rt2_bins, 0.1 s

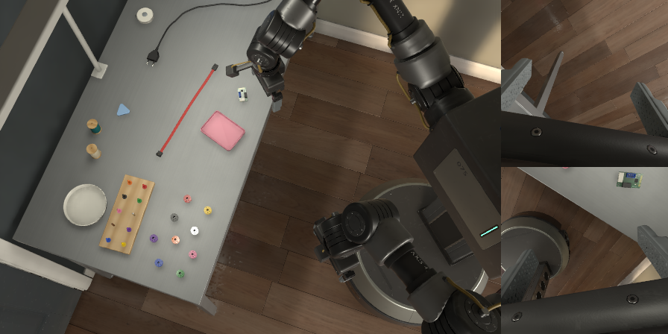R 392 -498 177, 0 0 -100, 0 -100 0, 110. L 456 -39 215, 0 0 -100, 0 100 0, 110. Camera 691 89 1472, -12 -30 -95, -90 44 -2

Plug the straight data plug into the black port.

0 128 128 122 128 128 128 0 128 128 121 128 128 128 0
